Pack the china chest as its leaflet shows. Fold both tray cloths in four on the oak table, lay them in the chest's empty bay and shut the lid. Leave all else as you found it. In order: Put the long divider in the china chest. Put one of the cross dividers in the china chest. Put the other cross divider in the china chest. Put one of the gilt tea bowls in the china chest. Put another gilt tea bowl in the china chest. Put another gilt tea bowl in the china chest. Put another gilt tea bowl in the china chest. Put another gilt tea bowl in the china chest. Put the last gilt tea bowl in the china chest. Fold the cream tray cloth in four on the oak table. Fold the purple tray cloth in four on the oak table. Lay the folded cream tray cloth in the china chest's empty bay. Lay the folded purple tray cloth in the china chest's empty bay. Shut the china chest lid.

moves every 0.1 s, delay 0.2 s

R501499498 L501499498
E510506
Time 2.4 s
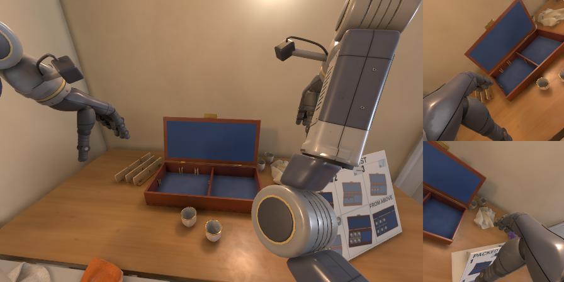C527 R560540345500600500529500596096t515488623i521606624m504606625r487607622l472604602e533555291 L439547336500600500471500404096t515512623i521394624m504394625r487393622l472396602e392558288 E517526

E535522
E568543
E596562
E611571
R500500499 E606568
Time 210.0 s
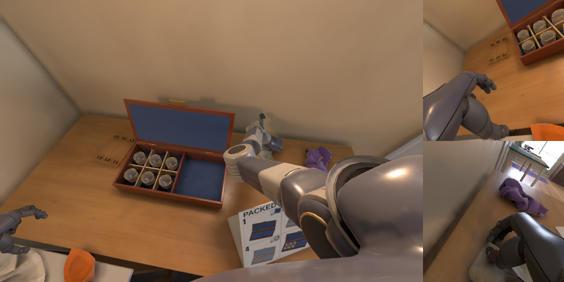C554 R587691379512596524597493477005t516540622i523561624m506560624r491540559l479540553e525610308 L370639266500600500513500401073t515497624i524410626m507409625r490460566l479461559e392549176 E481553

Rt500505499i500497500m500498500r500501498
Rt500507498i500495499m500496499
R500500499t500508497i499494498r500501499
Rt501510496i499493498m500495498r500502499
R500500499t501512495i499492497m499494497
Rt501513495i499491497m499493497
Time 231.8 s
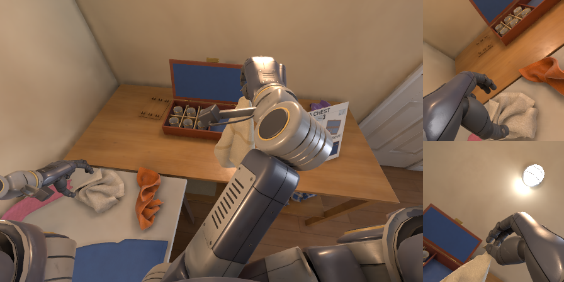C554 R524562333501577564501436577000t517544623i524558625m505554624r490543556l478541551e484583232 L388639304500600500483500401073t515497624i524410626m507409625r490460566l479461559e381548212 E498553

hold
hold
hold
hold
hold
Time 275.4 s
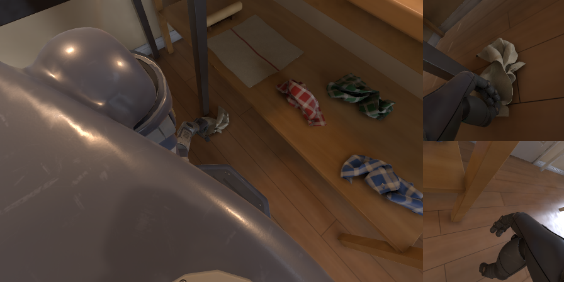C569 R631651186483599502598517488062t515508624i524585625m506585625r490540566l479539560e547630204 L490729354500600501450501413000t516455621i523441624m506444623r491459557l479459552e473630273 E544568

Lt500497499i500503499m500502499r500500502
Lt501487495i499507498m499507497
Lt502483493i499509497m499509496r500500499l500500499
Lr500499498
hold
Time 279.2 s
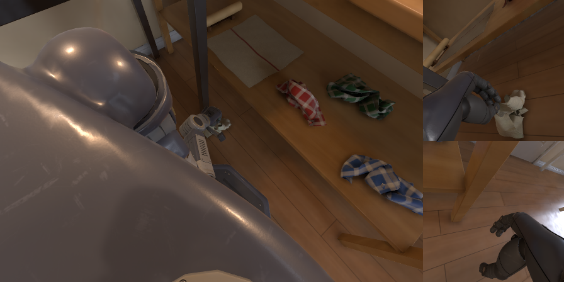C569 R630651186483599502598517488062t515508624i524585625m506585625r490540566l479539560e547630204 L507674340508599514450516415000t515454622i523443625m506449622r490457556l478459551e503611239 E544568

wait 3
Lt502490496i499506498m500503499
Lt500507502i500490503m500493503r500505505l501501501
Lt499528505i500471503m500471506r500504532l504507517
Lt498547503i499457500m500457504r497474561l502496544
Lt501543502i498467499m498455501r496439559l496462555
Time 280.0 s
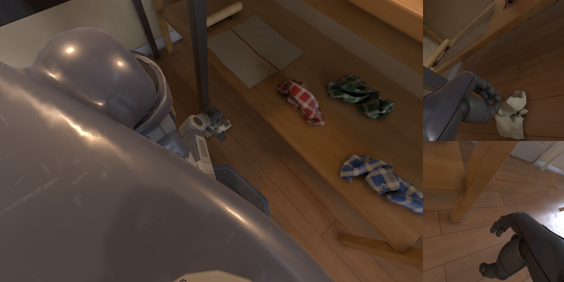C569 R630651186483599502598517488062t515508624i524585625m506585625r490540566l479539560e547630204 L507674340508599515451517415000t516456623i523439627m506446624r490460559l478460552e503611239 E544568

Lt501532497i497479496m498472498r497432534l491431534
Lt501518497i498490497m499486498l494444511
Lt500510497m500493498r501482498l496472496
Lm500496499r501494499l499491497
hold
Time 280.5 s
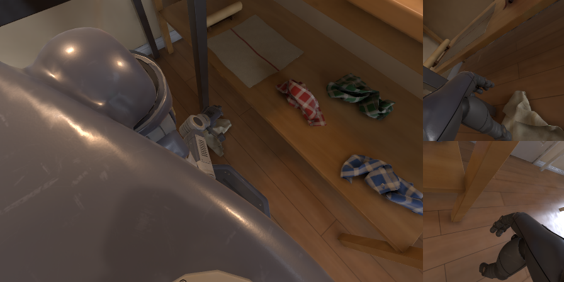C569 R630651186483599502598517488062t515508624i524585625m506585625r490540566l479539560e547630204 L507674340508599515451517415096t515508624i521399626m504397626r487397622l473403606e503611239 E544568

Lr500499500
Ll500497498
L500501501
L500505504499500500500
L500510508498501501500
L501518514497501502500
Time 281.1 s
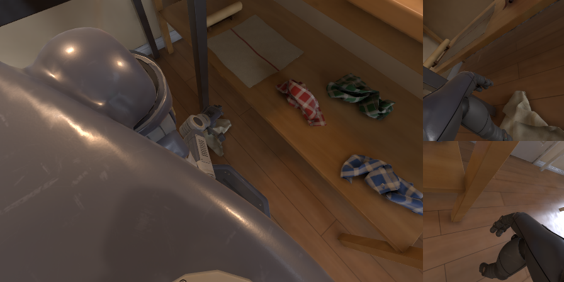C569 R630651186483599502598517488062t515508624i524585625m506585625r490540566l479539560e547630204 L507675341508599515451517415096t515512623i521396625m504394625r487393622l472396602e503611239 E544568

L502524519497501502500
L502527521497501502500e480520524
L502529522496501502500e474521525
L502529523496501502500e468520528
L502528523496501502500e466518530
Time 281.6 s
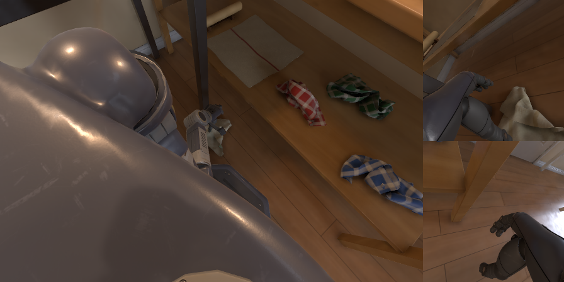C569 R630651186483599502598517488062t515508624i524585625m506585625r490540566l479539560e547630204 L508687350505600508448510415096t515512623i521396625m504394625r487393622l472396602e497619249 E544568

L502528522497501502500
L501528519497500502500
L501526514498500502500
L501524509499501501500
L501522504
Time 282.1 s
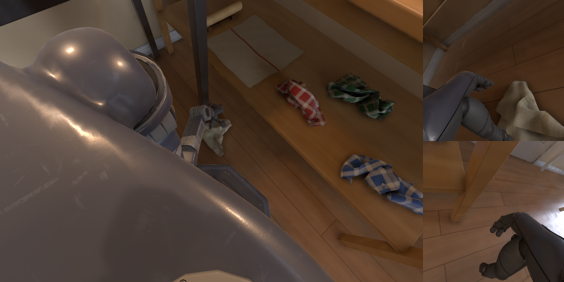C569 R631651186483599502598517488062t515508624i524585625m506585625r490540566l479539560e547630204 L508703361500600500447500415096t515512623i521396625m504394625r487393622l472396602e479629266 E544568

L500520501
L501520500
L501520500
L500521499
L500520500
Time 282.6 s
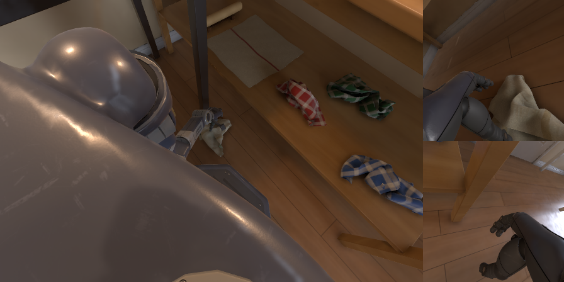C569 R631651186483599502598517488062t515508624i524585625m506585625r490540566l479539560e547630204 L509716363499600500446500416096t515512623i521396625m504394625r487393622l472396602e468630277 E544568

L500519500
L500518500
L500513500
L500507500
L500503500
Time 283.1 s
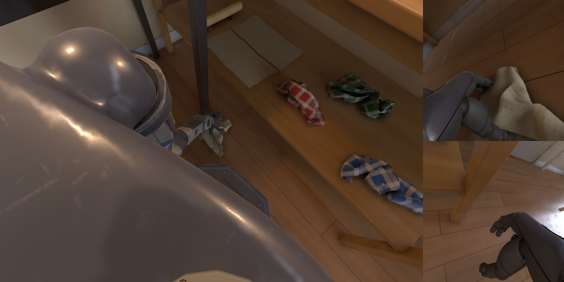C569 R631651186483599502598517488062t515508624i524585625m506585625r490540566l479539560e547630204 L509726362499600500446500416096t515512623i521396625m504394625r487393622l472396602e463628287 E544568

hold
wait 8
Lt500491502i500504501m500504500r500504500l500503502
Lt500490502i500505501m500505500r500505500
Li500504500m500505500r500505500
Lt499494500m500505500r500505500
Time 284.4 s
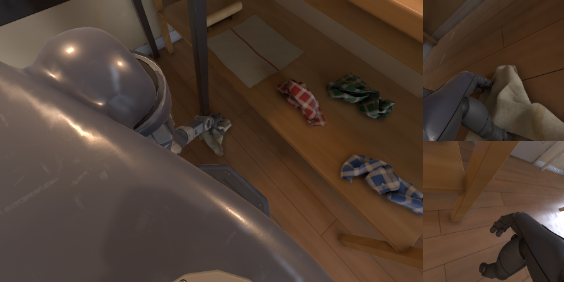C569 R631651186483599502598517488062t515508624i524585625m506585625r490540566l479539560e547630204 L509728362500600500446500416096t515508624i521399626m504395625r488395622l472397603e463628290 E544568

Lm500505500r500505500
Lt500497500m500505500r500505500
Lt500496500i501491498m500505500r500505500l500497498
Lt500495500m500505500r500505500
Lm500505500r500505500
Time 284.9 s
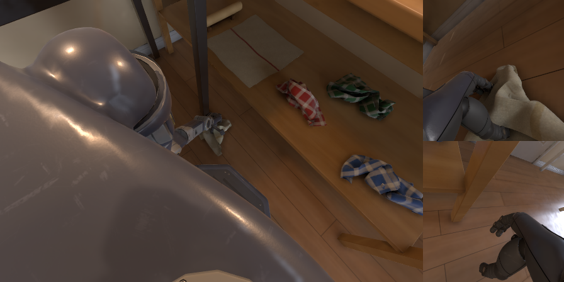C569 R631651186483599502598517488062t515508624i524585625m506585625r490540566l479539560e547630204 L509728362500600500446500416081t515500624i520405627m504403625r488403622l472399604e463628290 E544568

Lt500496500m500505500r500505500
Lt500496500m500505500r500505500
Lt500496500m500505500r500505500
Lt500496500m500505500r500505500
Lt500496500m500505500r500505500
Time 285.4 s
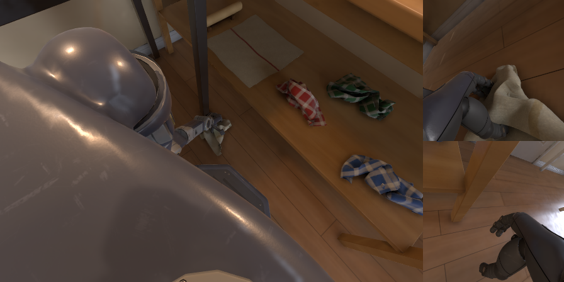C569 R631651186483599502598517488062t515508624i524585625m506585625r490540566l479539560e547630204 L509728362500600500446500416075t515494624i521398625m504411625r488411622l472396602e463628290 E544568

Lt500496500m500505500r500505500
Lt500496500m500505500r500505500
Lm500505500r500505500
Lt500497500m500505500r500505500
Lt500497500m500505500r500505500
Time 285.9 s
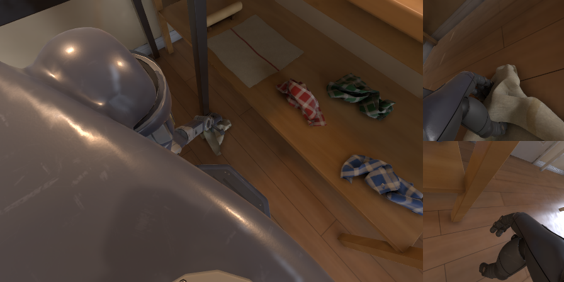C569 R631651186483599502598517488062t515508624i524585625m506585625r490540566l479539560e547630204 L509728362500600500446500416066t515489624i521398625m504418625r488418622l472396602e463628290 E544568

Lt500497500m500505500r500505500
Lt500497500m500505500r500505500
Lm500505500r500505500
Lt500502500m500505500r500505500
Lm500505500r500505500
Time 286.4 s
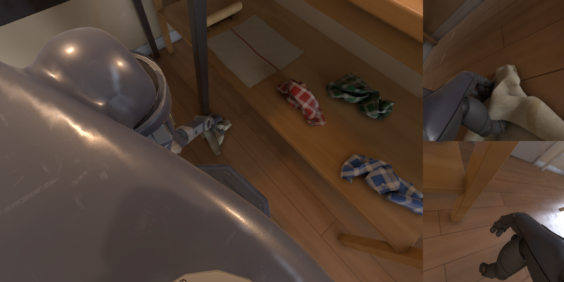C569 R631651186483599502598517488062t515508624i524585625m506585625r490540566l479539560e547630204 L509728362500600500446500416059t515486624i521398625m504426625r488426622l472396602e463628290 E544568

Lm500505500r500505500
Lm500505500r500505500
Lt500501500m500505500r500505500
Lm500505500r500505500
Lm500505500r500505500
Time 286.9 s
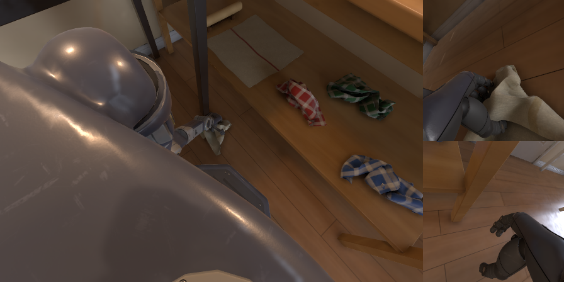C569 R631651186483599502598517488062t515508624i524585625m506585625r490540566l479539560e547630204 L509728363500600500446500416058t515488624i521398625m504433625r488434622l472396602e463628290 E544568

Lm499505500r500505500
Lm499505500r500505500
Lm500506500r500505500
Lm500506500r500505500
Lm500506500r500505500
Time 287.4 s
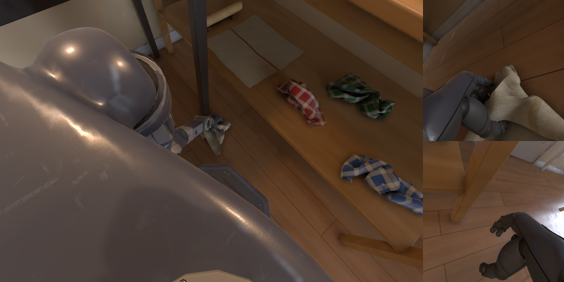C569 R631651186483599502598517488062t515508624i524585625m506585625r490540566l479539560e547630204 L509728363500600500446500416055t515489624i521398625m504440626r488441622l472396602e463628290 E544568

Lm500506499r500505500
Lm500506499r500505500
Lm500506499r500505500
Lm500505500r500505500
Lt500491499i500502501m500501499r499489501
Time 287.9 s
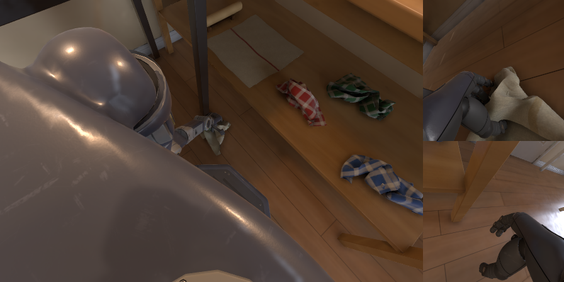C569 R631651186483599502598517488062t515508624i524585625m506585625r490540566l479539560e547630204 L509728363500600500446500416051t515489624i521398625m504449625r488448622l472396602e463628290 E544568

Lt502473496i499512503m501505497r500478500l500501501
Lt504458488i499522504m501509494
Lt504459485i499525502m501512494r501490499l500502501
Lt503471487i500520499m501512495r500501499
Lt500481491i500514497r500505500
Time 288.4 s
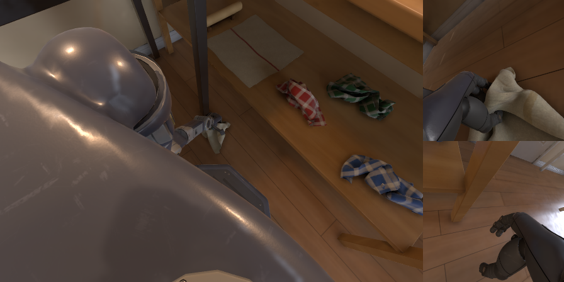C569 R631651186483599502598517488062t515508624i524585625m506585625r490540566l479539560e547630204 L509728363500600500446500416015t518462620i520413629m503453623r488431622l472396603e463628290 E544568

Lt499483492i500514495m501513493r500506500
Lt499478490i500517494r500513500
Li500514495r500513500
hold
Lt497482489
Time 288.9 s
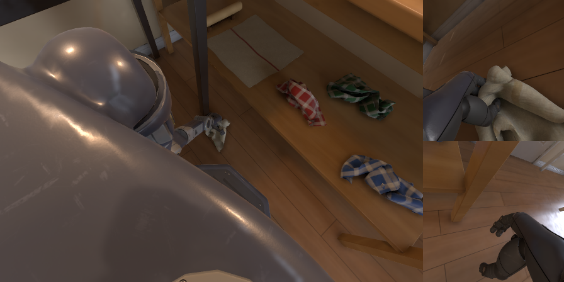C569 R631651186483599502598517488062t515508624i524585625m506585625r490540566l479539560e547630204 L509728362500600500446500416000t523449616i520429625m504453626r488441622l472398603e463628290 E544568

hold
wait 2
L500498500
L500495500
L500492500
L500489499
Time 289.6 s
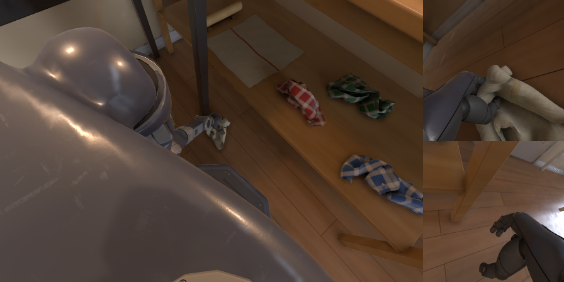C569 R631651186483599502598517488062t515508624i524585625m506585625r490540566l479539560e547630204 L509727362500600500446500416000t524447616i520428625m504453626r488448622l472398603e463628289 E544568

L500486500
L500485500
L499483498
L499480495
L500477493501501499500
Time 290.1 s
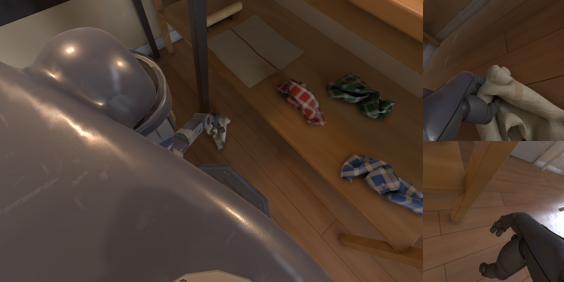C569 R631651186483599502598517488062t515508624i524585625m506585625r490540566l479539560e547630204 L509720362500600500446500416000t524446616i520428625m504453626r488448622l472398603e465629282 E544568

L500474491502501498500
L499473488503501498500
L499472486503502498500
L499472486502502499500
L499472486502501499500
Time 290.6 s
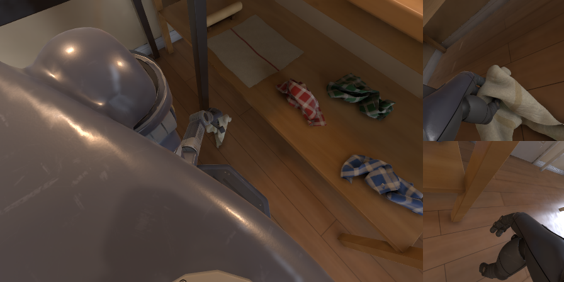C569 R630651186483599502598517488062t515508624i524585625m506585625r490540566l479539560e547630204 L509707357503600504445505417000t524446616i520428625m504453626r488448622l472398603e479628266 E544568

L499473485502501498500
L499473486502502498500
L499472486502502498500e514490482
L499472486502502498500e514489482
L499472486502502498500e511489483
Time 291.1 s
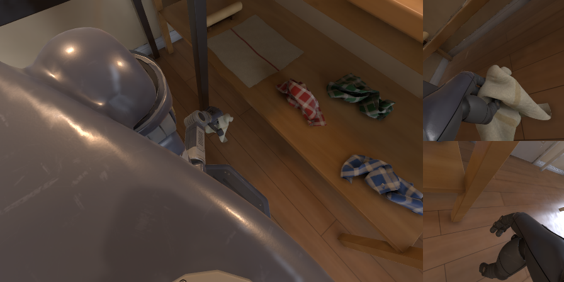C569 R630651186483599502598517488062t515508624i524585625m506585625r490540566l479539560e547630204 L508691350506599508443510419000t524446616i520428625m504453626r488448622l472398603e491623253 E544568

L500472487502501498500e508489484
L500475488502501499500e507490485
L499480490502501499500e505492488
L499486493501501499500e503494492
L500491495501501499500
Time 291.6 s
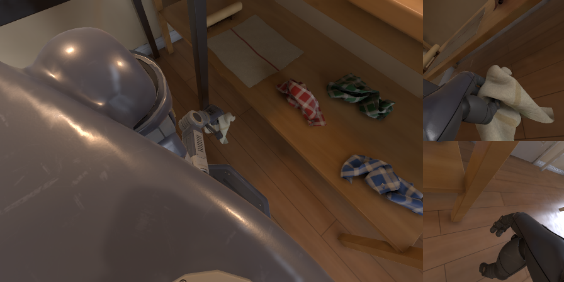C569 R630651186483599502598517488062t515508624i524585625m506585625r490540566l479539560e547630204 L508676343509599513441515421000t524446616i520428625m504453626r488448622l472398603e497617244 E544568

L500495498
hold
hold
hold
hold
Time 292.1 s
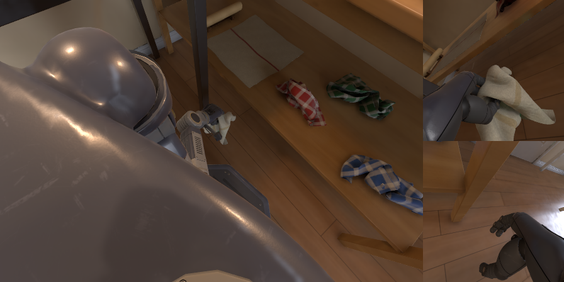C569 R630651186483599502598517488062t515508624i524585625m506585625r490540566l479539560e547630204 L508673341510599514440517422000t524446616i520428625m504453626r488448622l472398603e498615241 E544568

hold
hold
hold
hold
hold
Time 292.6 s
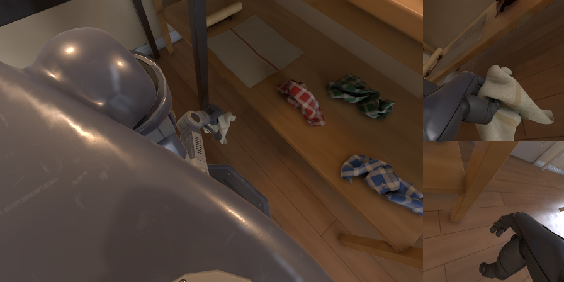C569 R630651186483599502598517488062t515508624i524585625m506585625r490540566l479539560e547630204 L508673341510599514440517422000t524446616i520428625m504453626r488448622l472398603e498615241 E544568

hold
hold
R500498500 L499499500
R500496500e501497499 L499496500e501497500
R500492500e500493500 L500493500e501493500
R499489499e500489500 L500490500e500489500
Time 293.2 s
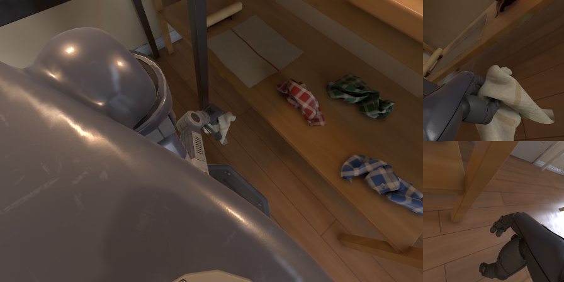C569 R631651186483599502598517488062t515508624i524585625m506585625r490540566l479539560e547630204 L508673341510599514440517422000t524446616i520428625m504453626r488448622l472398603e498615241 E544568

R499486500e500486500 L500487500e500486500
R500484500e500483501 L500484500e500483500
R500481500e500481500 L500481499e500481500
R499478500e501480499 L500478499e500480500
R499475499e502480498 L499475500e500480500
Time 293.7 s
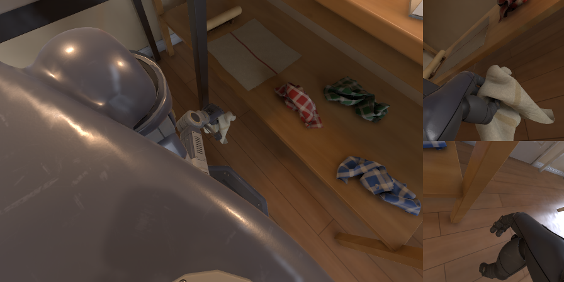C569 R631651186483599502598517488062t515508624i524585625m506585625r490540566l479539560e547630204 L508673341510599514440517422000t524446616i520428625m504453626r488448622l472398603e498615241 E544568

R500475500e502480498 L499475500e500480500
R500477500e501480499 L500478500e500480500
R499480500e500480500 L500480500e500480500
R499480500e500480501 L500481500e500481501
R500480500e500480500 L499480500e500481501
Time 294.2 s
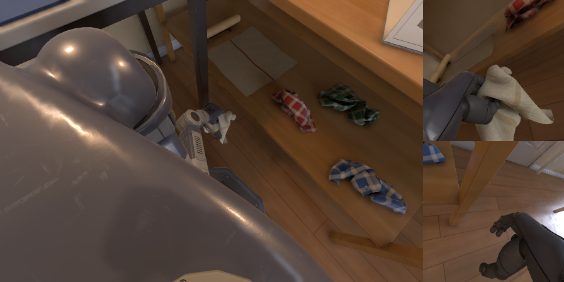C569 R631649186483599502598517488062t515508624i524585625m506585625r490540566l479539560e548630203 L508671341510599514440517422000t524446616i520428625m504453626r488448622l472398603e498615241 E544568

R500480500e500480500 L499480500e500480500
R499480499e500480500 L499481500e500480501
R499480500e500480500 L500480500e500480500
R500480500e500480500 L500480500e500481500
R500479500e501480500 L500479500e500481500
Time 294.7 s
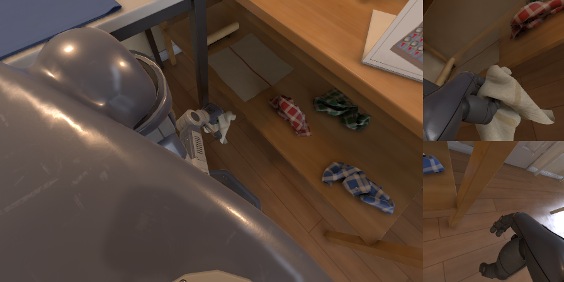C569 R631649186483599502598517488062t515508624i524585625m506585625r490540566l479539560e548630203 L508671341510599514440517422000t524446616i520428625m504453626r488448622l472398603e498615241 E544568

R499479500e500480500 L499480500e500481500
R499480500e499480500 L499481500e500481500
R499481500e500480500 L499481500e500481500
R500481500e500480500 L500481500e500481500
R500480500e500480501 L500480500e500480500
